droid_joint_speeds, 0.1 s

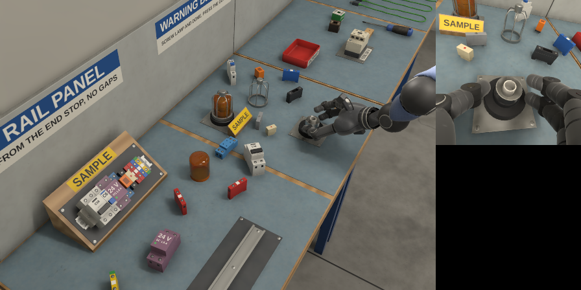R joints 134 39 -118 137 -60 -30 -110, 734 -113 50, 80 17 -58, 31 -94 16, 53, tips 0 -39 176, 15 36 178, -15 37 178. Torso joints 397. Base. Camera 53 638 903, 61 -37 -70, -51 -86 0

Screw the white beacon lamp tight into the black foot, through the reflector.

[0.03, 0.01, 0.02, 0.01, -0.02, 0.03, 0.01, 0.65, 0.000, 0.000, 0.000, 0.000, 0.000, 0.000, 0.000, 0.000, 0.000, 0.000, 0.000, 0.000, 0.00]
